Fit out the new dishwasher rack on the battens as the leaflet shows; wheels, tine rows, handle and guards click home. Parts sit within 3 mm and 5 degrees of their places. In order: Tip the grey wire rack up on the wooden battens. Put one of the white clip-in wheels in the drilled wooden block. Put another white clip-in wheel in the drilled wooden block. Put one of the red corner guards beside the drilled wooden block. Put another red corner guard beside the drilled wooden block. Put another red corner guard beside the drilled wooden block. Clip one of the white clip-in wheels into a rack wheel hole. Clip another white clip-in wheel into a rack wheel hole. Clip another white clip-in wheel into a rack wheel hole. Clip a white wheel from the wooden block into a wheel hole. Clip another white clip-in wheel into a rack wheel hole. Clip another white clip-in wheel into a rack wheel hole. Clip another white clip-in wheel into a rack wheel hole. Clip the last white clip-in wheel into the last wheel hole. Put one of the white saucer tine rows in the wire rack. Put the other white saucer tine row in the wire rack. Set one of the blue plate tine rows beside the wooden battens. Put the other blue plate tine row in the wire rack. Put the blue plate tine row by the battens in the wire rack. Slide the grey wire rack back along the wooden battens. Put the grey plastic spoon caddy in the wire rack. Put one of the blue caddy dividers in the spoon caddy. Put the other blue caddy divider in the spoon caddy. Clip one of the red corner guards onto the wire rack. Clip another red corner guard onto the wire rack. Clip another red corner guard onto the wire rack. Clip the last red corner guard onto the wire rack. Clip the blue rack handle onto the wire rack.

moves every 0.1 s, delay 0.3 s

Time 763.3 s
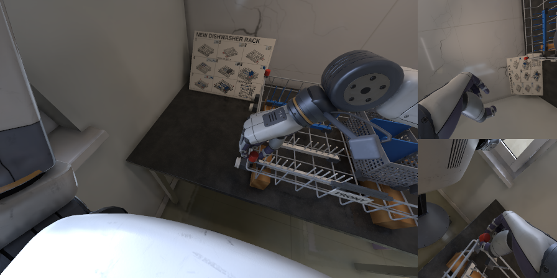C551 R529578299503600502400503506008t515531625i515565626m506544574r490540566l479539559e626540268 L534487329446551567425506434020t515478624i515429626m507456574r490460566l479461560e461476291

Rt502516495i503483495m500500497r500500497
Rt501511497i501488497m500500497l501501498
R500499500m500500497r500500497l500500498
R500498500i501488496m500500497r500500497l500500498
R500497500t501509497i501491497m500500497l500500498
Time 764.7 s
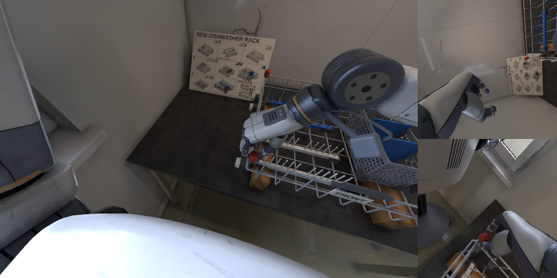C551 R529577299503600502400503506007t515532624i515563626m507545563r490541557l478542551e626540268 L534487329446551567425506434020t515478624i515429626m507456574r490460566l479461560e461476291

Rt500495500i500505500
Rt500492500i500508500m500499505r500499502l500500502
Rt500494500i500505500m500500506r500501505l500500503
Ri500502500m500499507r500500505l501499503
Rm500500506l501498504
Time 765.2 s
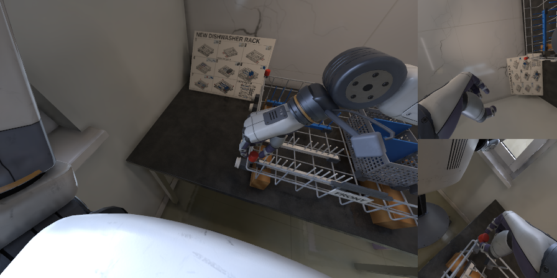C551 R529577299503600502400503506012t515528624i515567626m507544564r490540557l478541552e626540269 L534487329446551567425506434020t515478624i515429626m507456574r490460566l479461560e461476291

Rr500500502
Rr500500502l501499503
Rr500500502
Rr500500502
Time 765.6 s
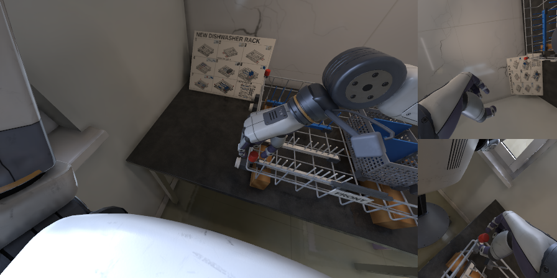C551 R529577299503600502400503506019t515523624i515571626m507543572r490540562l479540556e626540269 L534487329446551567425506434020t515478624i515429626m507456574r490460566l479461560e461476291

R500498500r500500502l500501501
R500495501
R500490501
R500485500
R500479499
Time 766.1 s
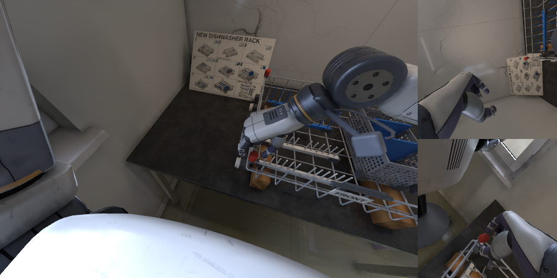C551 R529576299503600502400503506020t515523624i515571626m507543574r490540565l479539559e626540269 L534487329446551567425506434020t515478624i515429626m507456574r490460566l479461560e461476291

R500476500
R500480500
R500487500e498490499
R500493500e499493499
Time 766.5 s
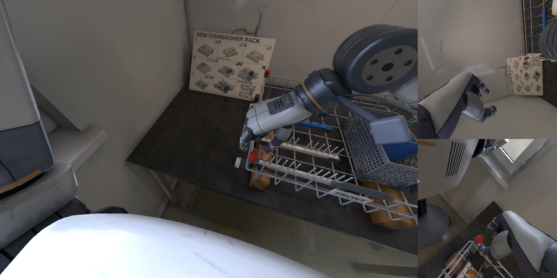C551 R529569299503600502400503506020t515523624i515571626m507543574r490540566l479539559e625537269 L534487329446551567425506434020t515478624i515429626m507456574r490460566l479461560e461476291

hold
hold
hold
Rt500499500i500501500m500500501
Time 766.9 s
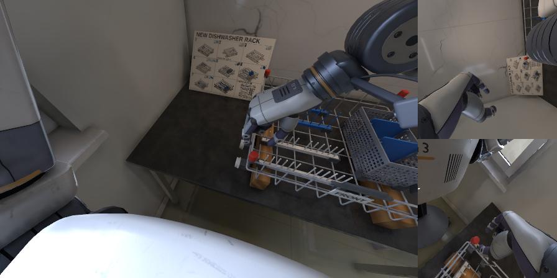C551 R529564299503600502400503506020t515523624i515571626m507543574r490540566l479539559e624534269 L534487329446551567425506434020t515478624i515429626m507456574r490460566l479461560e461476291

Rt500492502i500510502m499501510r500499505l500499501
Rt500480502i501522501m498514534r499501525l501497513
Rt500471499i504528499m496544548r497527550l499509538
Rt500474497i504522497m498558538r496555549l493542547
Ri504513497m500543516r498563527l491562529
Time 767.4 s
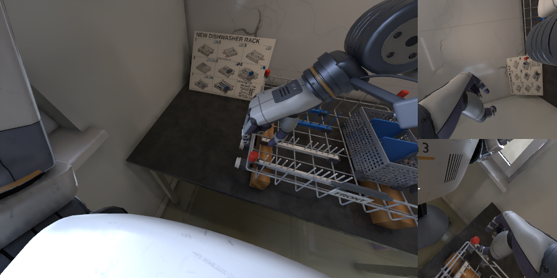C551 R529564299503600502400503506023t515520625i515574626m506543576r490540567l479539560e624534269 L534488329446551567425506434020t515478624i515429626m507456574r490460566l479461560e461476291

Rm501523501r500537506l494551506
Rm501510499r501517498l499527493
Rr500507499l501511495
Rm500503500r500505499 B500499499
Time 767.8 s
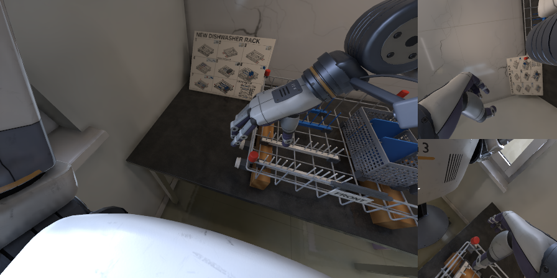C551 R529564299503600502400503506096t515489623i520604625m504598626r487596623l472587609e624534269 L534488329446551567425506434020t515478624i515429626m507456574r490460566l479461560e461476291

B499495493
B499488481
B500479466
B500470453
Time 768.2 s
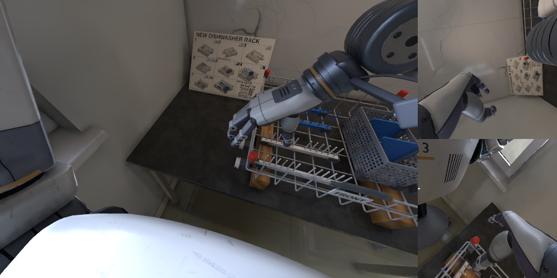C551 R529564299503600502400503506096t515488623i520604625m504606625r487606622l472603603e624534269 L534488329446552567425506434020t515478624i515429626m507456574r490460566l479461560e461476291

B501463443
B503458435
B505454429
B507453427
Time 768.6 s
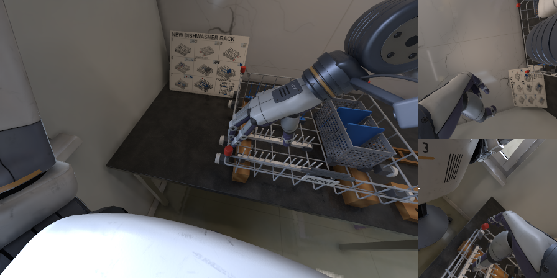C551 R529564299504600502400503506096t515488623i520604625m504606625r487607621l472603603e622534272 L534488329446552567425506434020t515478624i515429626m507456574r490460566l479461560e458476290

B510454428
B512458432
B513463438
B513469446
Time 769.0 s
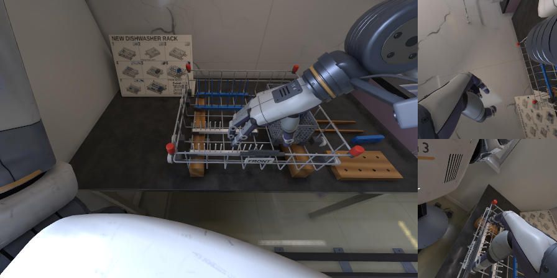C551 R529564299503600502400503506096t515488623i520604625m504606625r487607621l472603603e620534272 L534488329446551567425506434020t515478624i515429626m507456574r490460566l479461560e456476290

B511476458
B508484471
B504492484
hold
